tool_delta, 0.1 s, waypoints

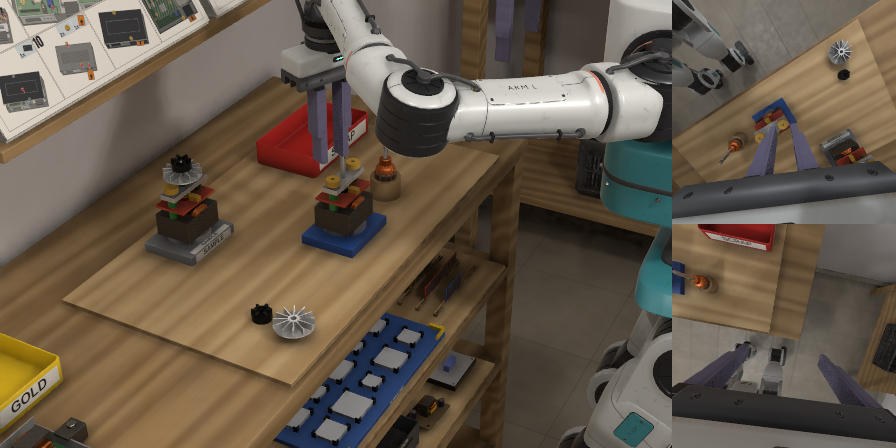R 283 750 1736, 0 100 0, 46 0 89, 128. L -28 783 1427, -1 100 0, -80 -1 -60, 26. Base. Camera 955, -1 54 84, 100 3 0

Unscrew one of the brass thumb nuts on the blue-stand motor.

R500500500 L501499524500500500500 B500500500
